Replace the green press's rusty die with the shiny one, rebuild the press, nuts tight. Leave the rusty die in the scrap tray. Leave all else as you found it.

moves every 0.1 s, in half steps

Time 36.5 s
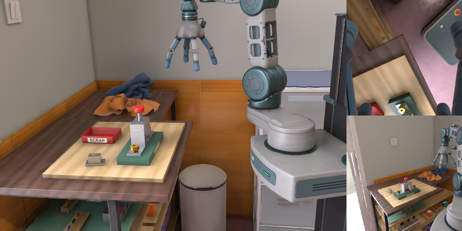C518 R514565607500600500517500401160t500407658i593500658m500593658r407500658e568509563

hold
R500496500
R500482500e500482500
R500466500e502464501
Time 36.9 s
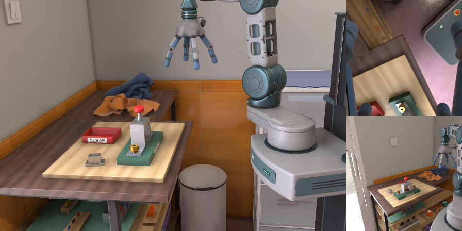C518 R514564607500600500517500401160t500407658i593500658m500593658r407500658e568508563

R500452500e498456499
R500444500e498454493
R498442499e498454493
R500448500e500456497
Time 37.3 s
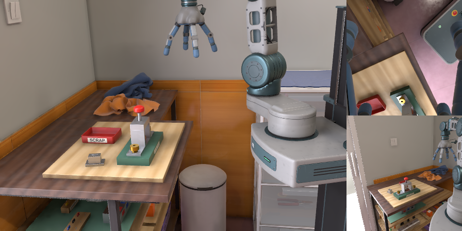C518 R514551607500600501517501401160t500407658i593500658m500593658r407500658e568498562

R500454500e499456502
R500454500e500456503
R500460500e500456507
R500472500e500464510
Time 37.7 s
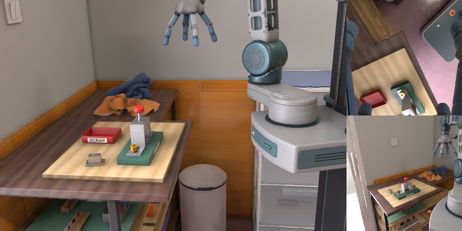C518 R514542607500600500517500401160t500407658i593500658m500593658r407500658e568488562

hold
hold
hold
hold
hold
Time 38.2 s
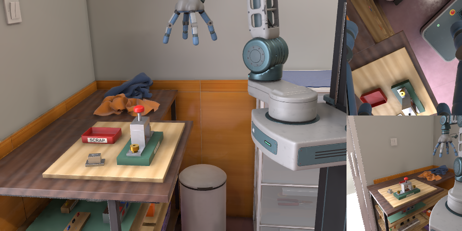C518 R514542607500600500517500401160t500407658i593500658m500593658r407500658e568486563

B502500494
B508500479
R500500500 B514499461
R499502502 B519499446
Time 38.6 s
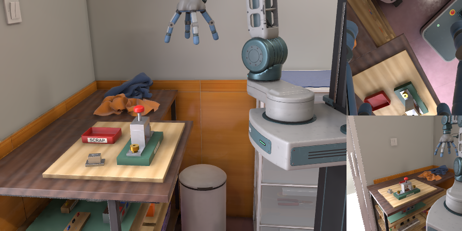C518 R517542611500600500511500401160t500407658i593500658m500593658r407500658e568486564

B522499440
R502500501 B523499439
B522499443
B518499454
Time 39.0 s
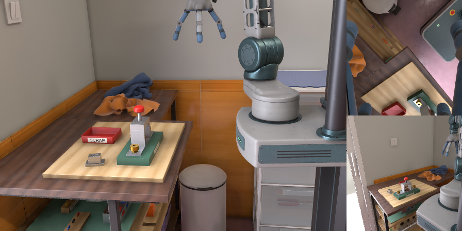C518 R525542625500600500492500400160t500407658i593500658m500593658r407500658e567486569

B512500469
B505500487
R500498497
hold
